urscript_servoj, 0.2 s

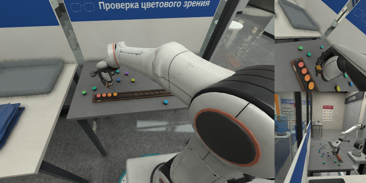R joints -24 -3 115 0 33 -21, 556 263 71, 4 3 -100, 86 50 5, 15, tips 21 46 177, 34 82 178, 9 83 178, -14 60 80, -31 60 72. Torso joints 318. Base. Camera 20 148 564, 67 -8 -73, -11 -99 0
servoj([-0.4196, -0.0479, 2.0037, 0.0014, 0.5796, -0.3603])
rq_move(227)
set_thumb([0.021, 0.046, 0.177])
set_index([0.034, 0.082, 0.178])
set_middle([0.009, 0.083, 0.178])
set_ring([-0.014, 0.060, 0.080])
set_little([-0.031, 0.060, 0.072])
set_torso([0.318])
set_base([0.000, 0.000, 0.0000])

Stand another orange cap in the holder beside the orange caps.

servoj([-0.4479, -0.1171, 2.0596, -0.2427, 0.5953, -0.0252])
rq_move(254)
set_thumb([0.022, 0.056, 0.174])
set_index([0.033, 0.077, 0.177])
set_middle([0.008, 0.078, 0.176])
